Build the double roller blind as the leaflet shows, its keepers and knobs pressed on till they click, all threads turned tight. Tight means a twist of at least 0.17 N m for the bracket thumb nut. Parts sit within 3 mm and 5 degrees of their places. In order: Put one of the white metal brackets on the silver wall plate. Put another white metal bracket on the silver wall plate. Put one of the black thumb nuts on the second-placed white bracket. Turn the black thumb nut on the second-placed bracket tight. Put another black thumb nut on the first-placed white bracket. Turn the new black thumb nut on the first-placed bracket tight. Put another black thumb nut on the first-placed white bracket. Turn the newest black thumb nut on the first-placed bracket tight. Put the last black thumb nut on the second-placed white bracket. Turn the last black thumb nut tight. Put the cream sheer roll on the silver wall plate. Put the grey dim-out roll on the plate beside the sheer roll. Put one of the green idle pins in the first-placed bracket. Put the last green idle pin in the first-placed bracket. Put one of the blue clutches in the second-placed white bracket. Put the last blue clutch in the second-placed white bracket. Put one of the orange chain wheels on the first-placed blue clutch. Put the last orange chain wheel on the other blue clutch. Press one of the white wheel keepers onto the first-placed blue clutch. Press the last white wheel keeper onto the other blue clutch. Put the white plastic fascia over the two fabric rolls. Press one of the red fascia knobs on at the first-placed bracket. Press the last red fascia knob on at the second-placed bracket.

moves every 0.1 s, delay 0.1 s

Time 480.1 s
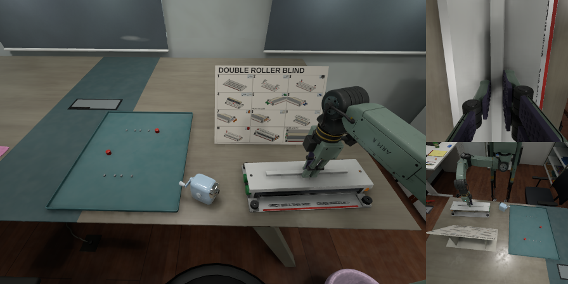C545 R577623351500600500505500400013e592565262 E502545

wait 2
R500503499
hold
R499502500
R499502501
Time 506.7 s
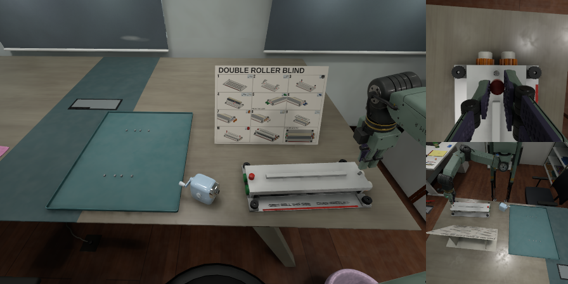C545 R617614352527596501504500400016e590551261 E502545

R506509501
R511518501
R510521501
R504516500
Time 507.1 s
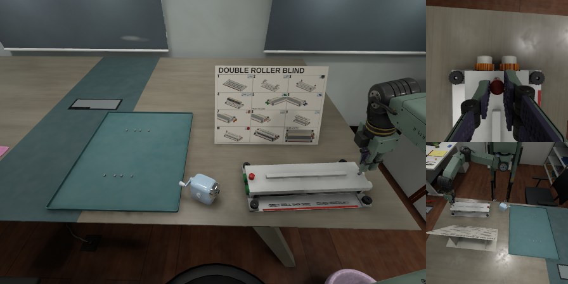C545 R620619352527596501504500400016e590554262 E502545

R501508500
R500503500
hold
hold
hold
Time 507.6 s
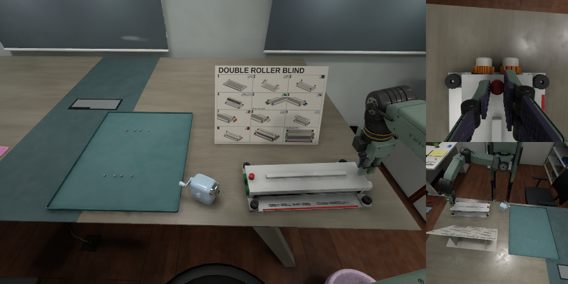C545 R620622352527596501504500400016e591555262 E502545

R500502500
R500504500
R500505500
R500505500
R500505500
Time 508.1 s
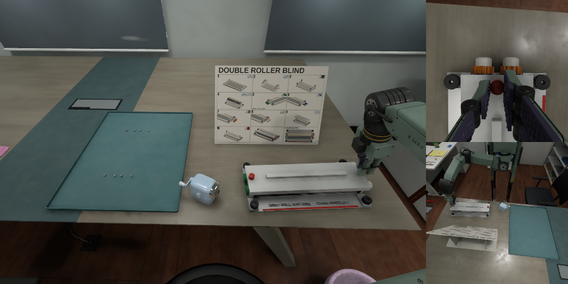C545 R620623352527596501504500400016e591556262 E502545

R500506500
R500506500
R500505500
R500506500
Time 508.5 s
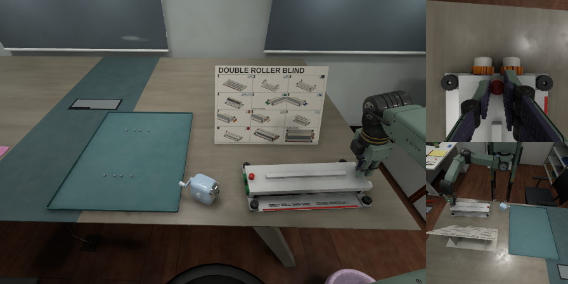C545 R620625352527596501504500400016e591557263 E502545

R500508500
R500510500
R500513500
R500514500
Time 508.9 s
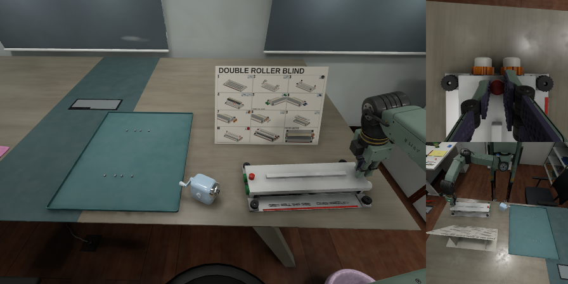C545 R621625353528596501504500400016e591557263 E502545

R500501501500500500500
R500500500500500501500
hold
hold
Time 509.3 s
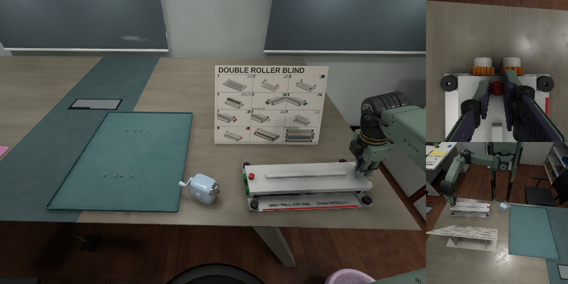C545 R620626352528596501504500400016e591557262 E502545

hold
hold
R499499500
R500498500
hold
hold
hold
R500500500
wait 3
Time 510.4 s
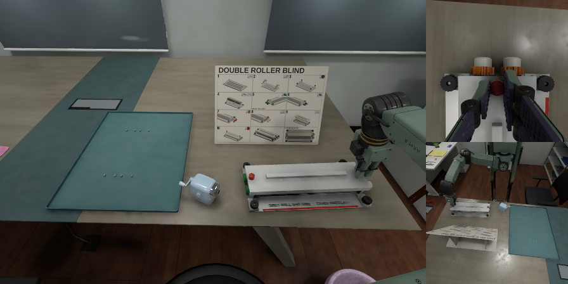C545 R620626352527596501504500400016e591557262 E502545

R500500500500500500512
hold
hold
hold
hold
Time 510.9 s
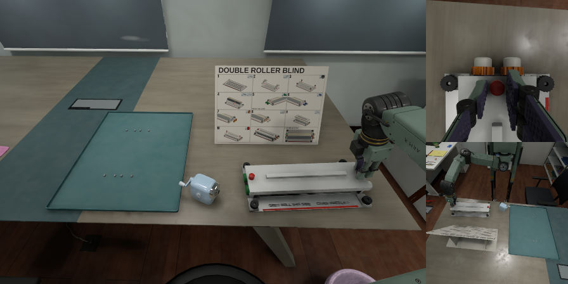C545 R620626352527596501504500400028e591557263 E502545

hold
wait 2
R499488500
R498477499500500500540
R496469496500500500540
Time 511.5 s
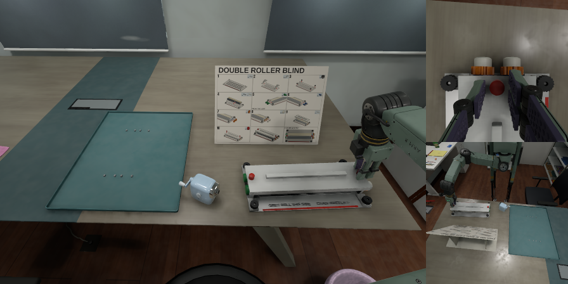C545 R620622352527596502504500400028e590555262 E502545

R492467492500500500540
R487463488500500500537
R483459485
R482460484
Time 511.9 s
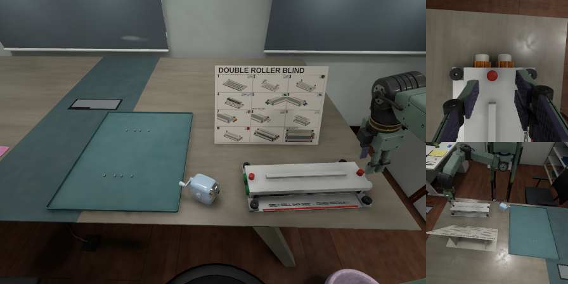C545 R616608348528596502504501400053e589546257 E502545

R483463485e497489486
R488473489e501501491
R492483493e501502495
R496492496
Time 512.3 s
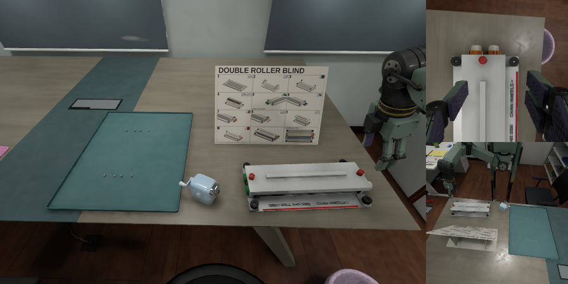C545 R610594343528596502504501400069e588544252 E502545

hold
hold
hold
hold
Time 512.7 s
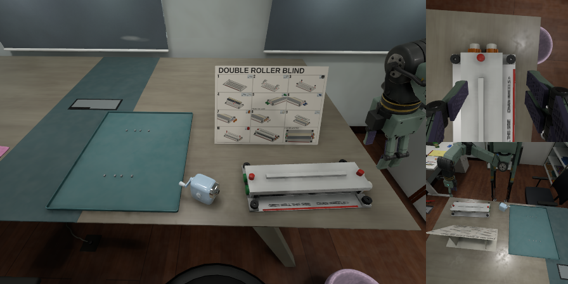C545 R609593342528596501504500400069e588543252 E502545

hold
hold
hold
hold
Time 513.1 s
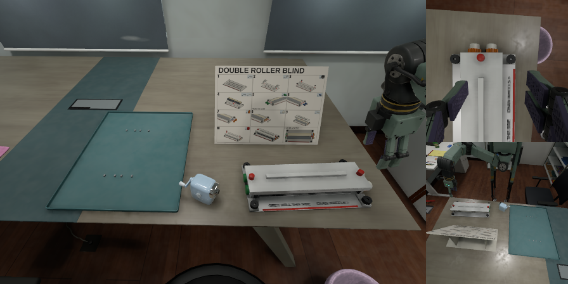C545 R609593342528596501504500400069e588543252 E502545

hold
